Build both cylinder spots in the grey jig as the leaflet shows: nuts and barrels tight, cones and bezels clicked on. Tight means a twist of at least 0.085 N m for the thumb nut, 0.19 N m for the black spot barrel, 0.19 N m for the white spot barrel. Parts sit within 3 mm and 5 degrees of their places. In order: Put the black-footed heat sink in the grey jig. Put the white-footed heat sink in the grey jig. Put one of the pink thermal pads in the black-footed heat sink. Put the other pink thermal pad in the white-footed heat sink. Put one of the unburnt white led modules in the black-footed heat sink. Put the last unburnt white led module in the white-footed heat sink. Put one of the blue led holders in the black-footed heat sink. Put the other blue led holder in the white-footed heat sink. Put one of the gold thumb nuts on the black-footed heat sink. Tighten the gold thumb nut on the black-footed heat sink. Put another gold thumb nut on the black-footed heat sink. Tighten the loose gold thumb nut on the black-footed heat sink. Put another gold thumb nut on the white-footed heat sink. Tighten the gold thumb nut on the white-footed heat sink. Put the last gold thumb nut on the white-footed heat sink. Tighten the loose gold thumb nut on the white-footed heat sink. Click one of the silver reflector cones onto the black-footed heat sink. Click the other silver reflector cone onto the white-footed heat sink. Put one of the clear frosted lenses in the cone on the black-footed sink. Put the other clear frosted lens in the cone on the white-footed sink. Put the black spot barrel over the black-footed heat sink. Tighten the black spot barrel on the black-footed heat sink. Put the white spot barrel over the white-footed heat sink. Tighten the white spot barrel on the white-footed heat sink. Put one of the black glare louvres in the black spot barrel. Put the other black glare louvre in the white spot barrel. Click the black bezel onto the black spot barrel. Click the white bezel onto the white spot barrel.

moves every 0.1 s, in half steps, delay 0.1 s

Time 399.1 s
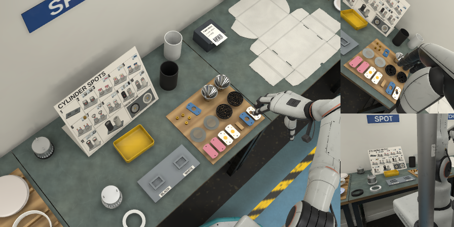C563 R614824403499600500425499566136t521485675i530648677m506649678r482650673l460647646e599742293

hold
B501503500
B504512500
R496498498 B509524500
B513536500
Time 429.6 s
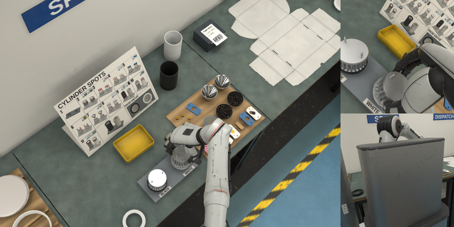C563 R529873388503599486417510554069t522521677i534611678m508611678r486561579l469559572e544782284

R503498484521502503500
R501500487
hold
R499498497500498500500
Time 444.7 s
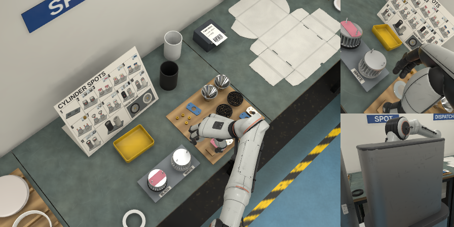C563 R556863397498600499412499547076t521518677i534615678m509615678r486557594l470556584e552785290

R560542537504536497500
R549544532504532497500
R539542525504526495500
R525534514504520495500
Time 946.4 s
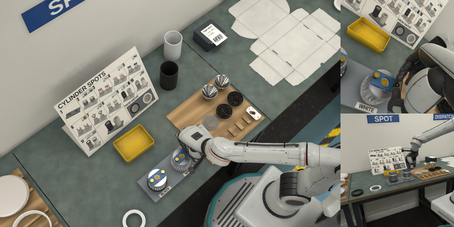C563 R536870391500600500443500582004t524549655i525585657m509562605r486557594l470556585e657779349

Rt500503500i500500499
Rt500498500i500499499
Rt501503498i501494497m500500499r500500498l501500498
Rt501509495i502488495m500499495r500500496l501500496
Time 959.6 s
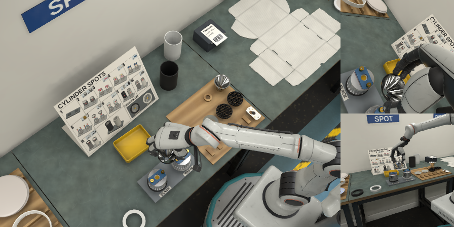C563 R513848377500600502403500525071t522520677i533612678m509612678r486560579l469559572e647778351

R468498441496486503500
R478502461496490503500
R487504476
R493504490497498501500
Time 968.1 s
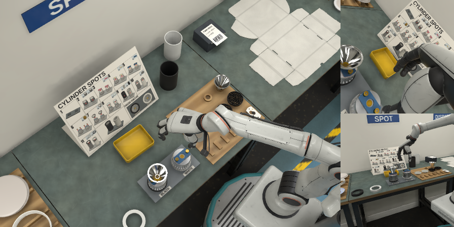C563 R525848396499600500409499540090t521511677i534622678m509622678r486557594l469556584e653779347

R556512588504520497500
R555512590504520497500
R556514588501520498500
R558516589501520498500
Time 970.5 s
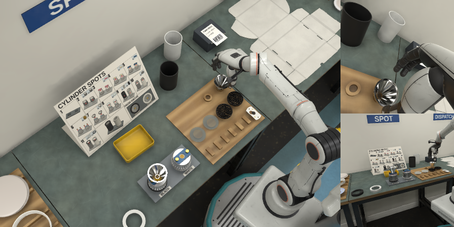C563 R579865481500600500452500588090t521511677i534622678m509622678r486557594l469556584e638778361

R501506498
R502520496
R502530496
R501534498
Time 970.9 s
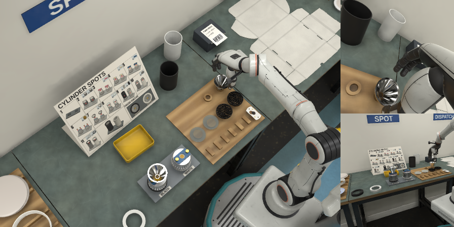C563 R579867481500600500452500588090t521511677i534622678m509622678r486557594l469556584e638778362

R501530498
R501524498
R501512498
R501504498
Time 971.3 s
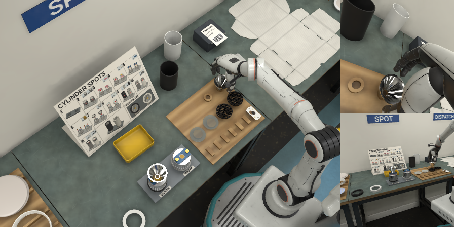C563 R579874481500600500452500588090t521511677i534622678m509622678r486557594l469556584e637779363

hold
hold
Rt500505500i500494500m500494500
Rt500510500i500489500m500489500
Rt500511500i500488500m500488500
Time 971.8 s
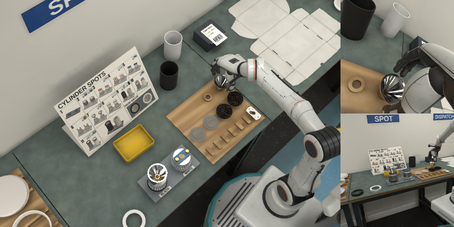C563 R579874481500600500452500588084t521514677i534619678m509619678r486557594l469556584e637779363

Rt500510500i500495500m500495500
Rt500498500i499500500
Rt501502499i499498499m500498499r500500499
Rt501506499i499496500m500496499r500500496l501501496
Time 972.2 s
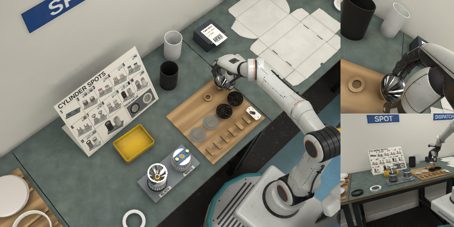C563 R579874481500600500452500588073t521518677i534613678m509612678r486557594l469556584e637779363

Rt501509499i500496500
Rt500509499i500495500m500495499r500500496l501501496
Ri500494499r500500496l501501497
Rr500500496l501501497
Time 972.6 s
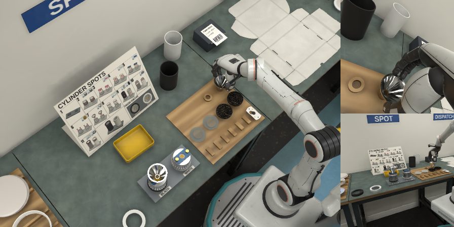C563 R579874481500600500452500588071t522519676i534612678m509611678r486557589l470557580e637779363

Rt500509500r500501496l500501497
Rr500501496l500501497
hold
Ri499496500r499501496l500501497
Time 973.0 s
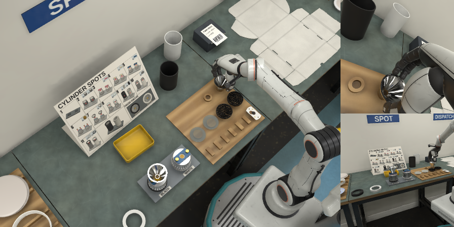C563 R579874481500600500452500588070t521519677i534611678m508610678r486558584l470558576e637779363

R501498498
hold
Rr500502498l500500499
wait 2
R501486498
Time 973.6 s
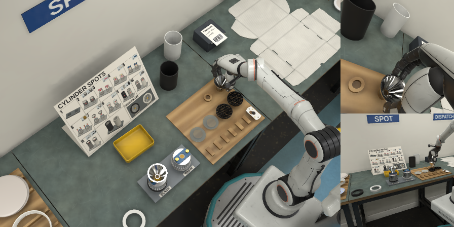C563 R579874480500600500452500588071t521519677i534611678m508610678r486560580l469559573e637779363

R498472495500498500500
R491460481500494500500
R480460462500490500500
R468462436500486500500
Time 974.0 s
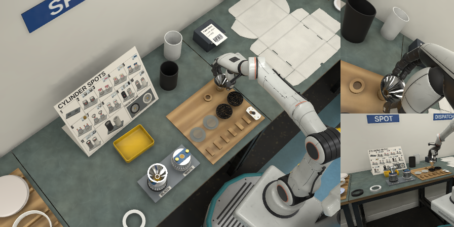C563 R578869479500600500451500587070t521519677i534611678m508610678r486560579l469559572e638778361

R457468416500482500500
R453470407500480500500
R453472407497480501500
R452474405497478501500
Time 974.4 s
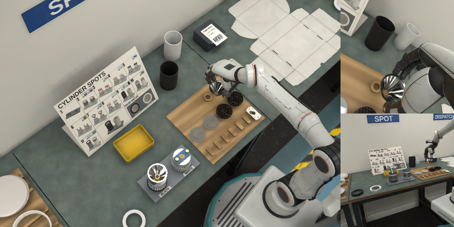C563 R569862462500600501440499580070t521519677i534611678m508610678r486560579l469559572e643778350

R452476405497478501500
R452476405496478503500
R451478407496478503500
R451478407496478500500
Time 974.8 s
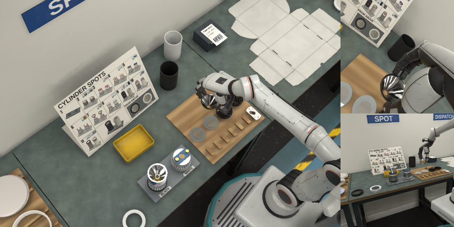C563 R559856442500600501428499570070t521519677i534611678m508610678r486560579l469559572e650779341

R452478405496480500500
R452478405496480503500
R450480404496478503500
R449482406495478502500
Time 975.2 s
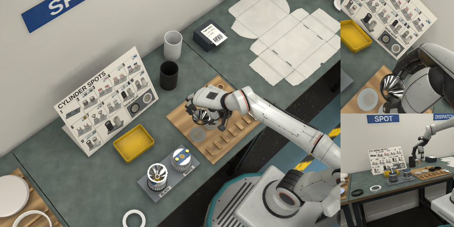C563 R548851421500600501418499557070t521519677i534611678m508610678r486560579l469559572e657780339

R450482404496478500500
R453484407497480501500
R456488415496482503500
R463492428496484503500
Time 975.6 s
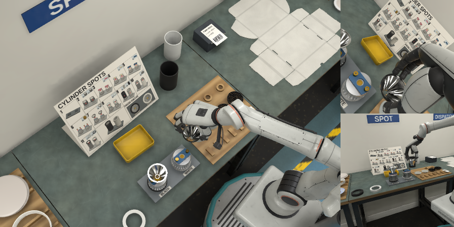C563 R537848400500600501410500544070t521519677i534611678m508610678r486560579l469559572e661780342

R470496442496486503500
R479502459496490503500
R488506474497494501500
R494506489
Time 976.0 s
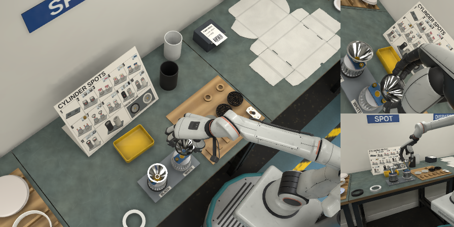C563 R530847387499600500406499534070t521519677i534611678m508610678r486560579l469559572e661780345

R499502497497498501500t499509499m500496500r499501500
hold
hold
R503508508489500504500
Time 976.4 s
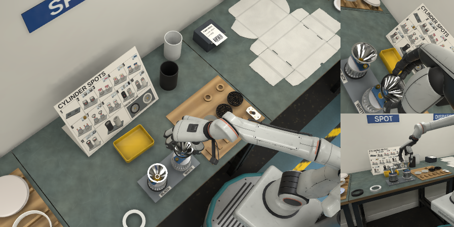C563 R530848385499600500406499533070t520519677i534611678m508611678r485561579l469559572e660780345

R505518518479500508500
R506524520476502509500
R504524515479502508500
R503518508487500505500
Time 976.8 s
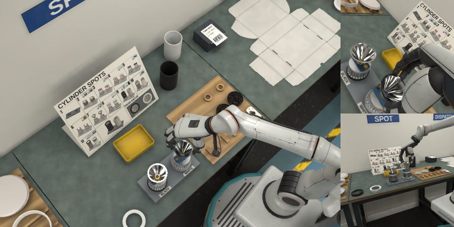C563 R530851387495599487406499533070t520519677i534611678m508611678r485561580l469559572e658780343

R503512504
R504506502
R503504504
R503502504
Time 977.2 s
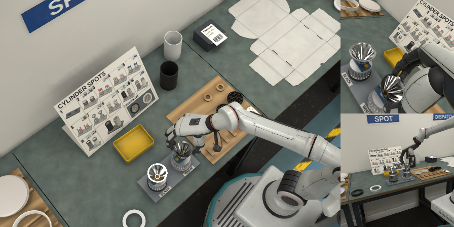C563 R530854388493598481405499533070t520519677i534611678m508611678r485561580l469559572e657779343

hold
R504500500502500501500t501509500
R504500500504500500500
R504498497505500498500
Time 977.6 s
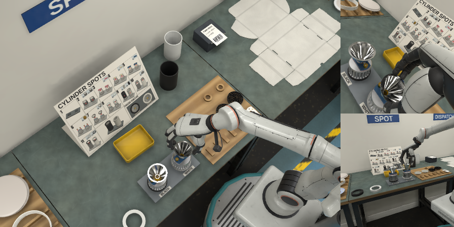C563 R530855388492598482406499533070t520519677i534611678m508611678r485561580l469559572e657779343

R502498496505500498500
R502498496505500498500
R500500496508500497500
R498500495511500496500
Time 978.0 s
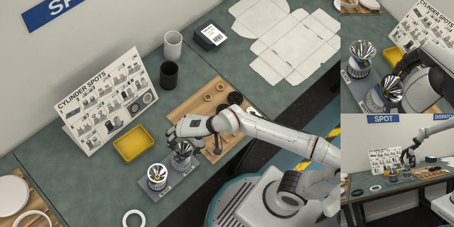C563 R531855388494599486406499533070t520519677i534611678m508611678r485561580l469559572e658780343

R497498492511500494500
R495498491511500494500
R495500491512500497500
R497500492510500498500
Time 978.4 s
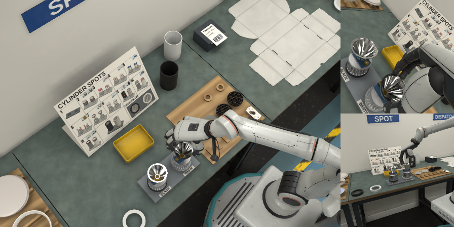C563 R530855387497600494406500533070t521519677i534611678m508611678r485561580l469559572e659780344

R499500493505500498500
hold
hold
hold
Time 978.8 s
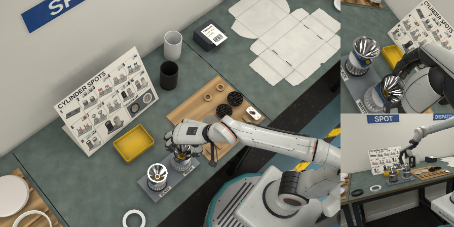C563 R530855386499600500406499533070t520519677i534611678m508611678r485561580l469559572e660780345

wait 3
Rt502509499
hold
hold
R502502501
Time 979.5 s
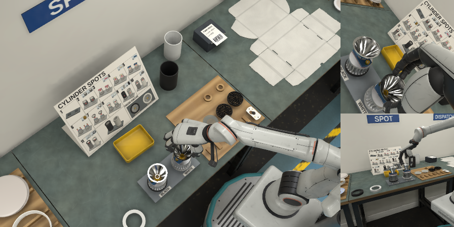C563 R530855386499600499406499533070t522519677i534611678m508611678r485561580l469559572e660780345

R502504501
R502504501
R502504501
hold
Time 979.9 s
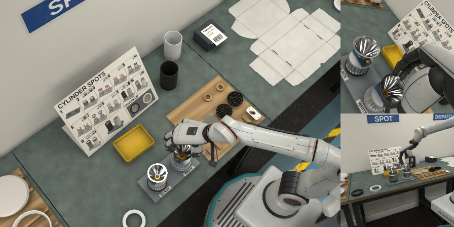C563 R530855386499600499406499533070t522519677i534611678m508610678r485561580l469559572e660780345

hold
Rt499509499i500495500
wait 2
R500500500
R500498500
R501496498
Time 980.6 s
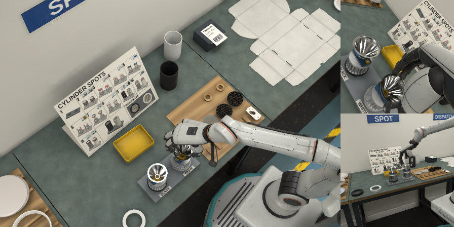C563 R530855386499600499406499533070t521519677i534611678m508610678r485561580l469559572e660780345

R503494499
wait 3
R500498500
R500502500t501507499i500496499m500496499
Rt500502500i500499500m500499500
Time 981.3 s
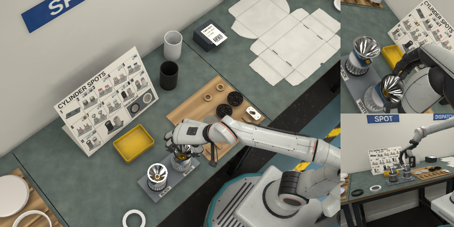C563 R530855386499600499406499533070t520519677i534611678m508611678r485561580l469559572e660780345

R502500501t500499500i500501500m500501500
Rt500499500i500502500m500502500
Rt500499500i500502500m500502500
Rt500498500i500503500m500503500
Rt500495500i500506500m500507500r500499502l500499502
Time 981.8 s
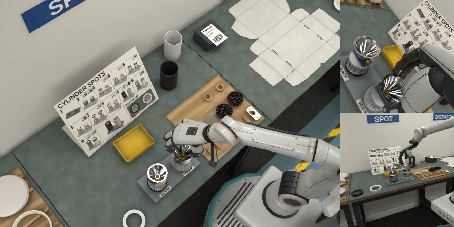C563 R530855386499600499406499533075t520517676i534613678m508613678r485561580l469559572e660780345

Rt501492500i500509500m500509500r500500505l500500504
Rt501495500i499507500r500498505l501499504
Rt501498500i499503500r500497509l502496505
Rl502497505
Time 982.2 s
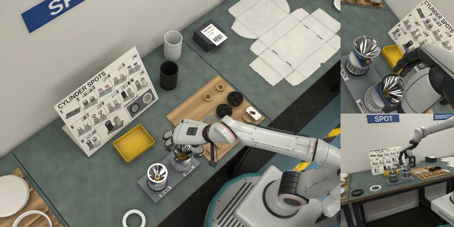C563 R530856386499600499406499533091t521510676i534622678m508622678r485559585l469558577e660780345

Rr500499507l500500504
Rr500500503l500501504
Rr500500502
hold
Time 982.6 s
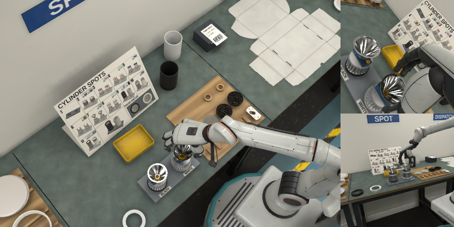C563 R530856386499600499406499533091t521510676i534622678m508622678r486557593l469556583e660780345

R502496501t500504500i500498500m500497500r500500501l501499501
R501484503500502500500i500499500m500498499
R504472506500504500500t500507500i500497500m500497499r500500497l501500498
R514468522500508500500t500501500i500501500m500499500r501500500l501500500
R527472541500510500500i500499500r500500501l500500501
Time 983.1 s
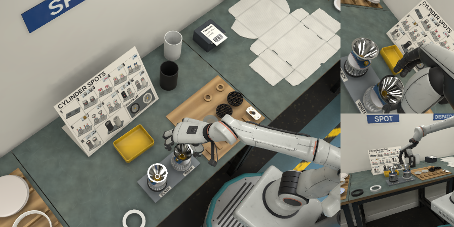C563 R530852386499600499406499535084t522515676i534621678m508619678r486557593l470555584e660780345

R538500560501512498500i500499500
R546532572501514498500
R547556575501516498500
R545562569501516498500
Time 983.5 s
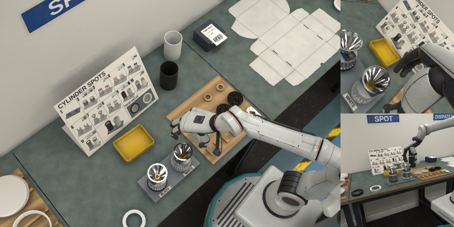C563 R537853398499600499410500543084t521514676i533619678m508619678r486557594l469555584e661781341

R541568563503516499500
R536566556503514499500
R528560544503512499500
R522550532503510499500
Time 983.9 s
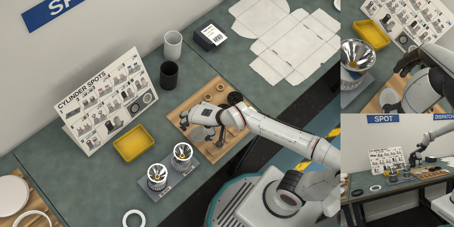C563 R546867412499600499415500553084t521514676i533619678m508619678r486557594l469555584e658780340

R515538520503508499500
R508526511503506499500
R503512504
hold
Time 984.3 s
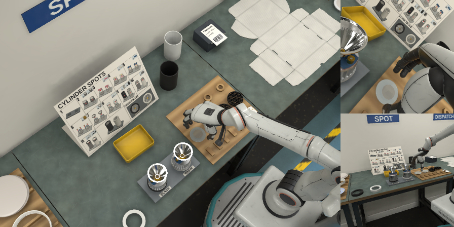C563 R549875417500600499419500558084t521514676i533619678m508619678r486557594l469555584e655779340

hold
hold
R502512501
R502526501
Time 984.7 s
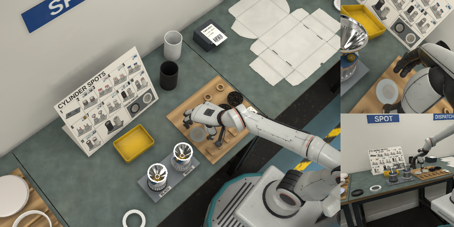C563 R549876417500600500419500559084t521514676i533619678m508619678r486557594l469555584e656779341

R502534501
R500532500
R501528498
R502518501
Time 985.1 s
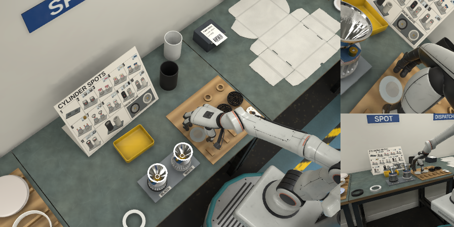C563 R549883417500600500419500559084t521514676i533619678m508619678r486557594l469555584e653779342

R502508501
hold
hold
Rt500503500i500498500m500497500
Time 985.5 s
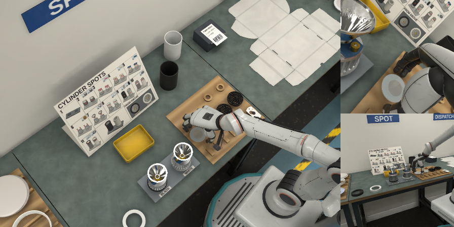C563 R549885417500600500419500559084t521514676i533619678m508619678r486557594l469555584e652779343

Rt500509500i500492500m500492500
Rt500512500i500489500m501488500
Rt500510500i500489500m501495500
Rt500502500i500499500r500500499l501500499
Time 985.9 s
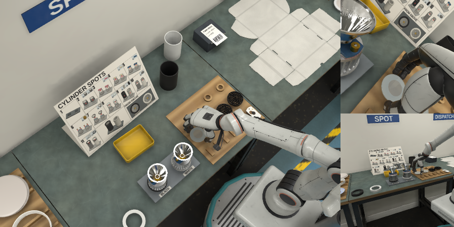C563 R549885417500600500419500559067t522523677i534611678m509610678r486557594l469555584e653779343

Rt500506499i500500499m500498499r500500496l501501497
Rt501509499i499498499m499496499l501501496
Rr500500496l501501496
Rt500509499i499494500m500494499r500500496l501501496
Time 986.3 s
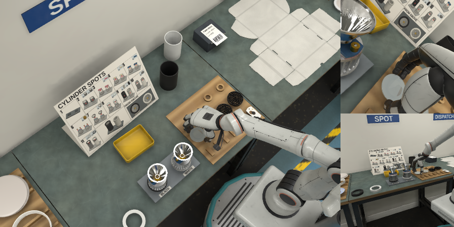C563 R549885417500600500419500559066t522524676i533611678m509611678r486557590l470556581e653779343

Ri500494500r500500496
Rt500509499m500494499r500501496l500501497
R500498500r500501496l500501497
R500486500
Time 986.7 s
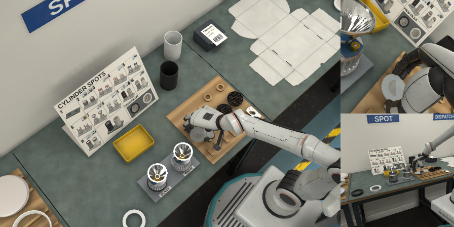C563 R549885417500600500419500559065t522524676i534610678m509610678r486557585l470558577e653779343

R502472501r500501496l500501497
R502454501500498500500
R500436500501496498500
R494420493501492498500r499502498l500501499
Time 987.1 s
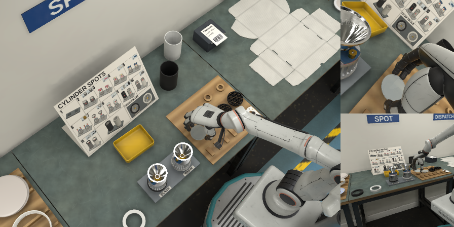C563 R549878417500600500418500558065t522524676i534610678m509610678r486558581l469559573e655779341

R489410486500488500500
R477408474498484499500
R466414460498482499500
R455428446498482499500
